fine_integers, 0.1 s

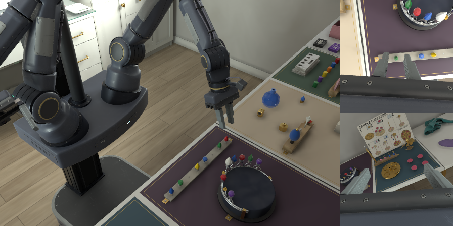R 202 -352 300, 92 -19 -36, -29 -92 -27, 110. L 523 179 146, 36 -9 -93, -26 -97 -1, 31. Base. Camera 804 -520 809, -45 61 -65, 80 60 0
20164,-35233,30038,-24689,6218,-17535,11000,52302,17918,14596,30154,-3979,5839,3062,0,0,0

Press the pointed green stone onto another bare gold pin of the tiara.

20119,-35225,30046,-24678,6224,-17548,11000,49573,18694,10509,29954,-4821,5676,3062,-3,-7,-4
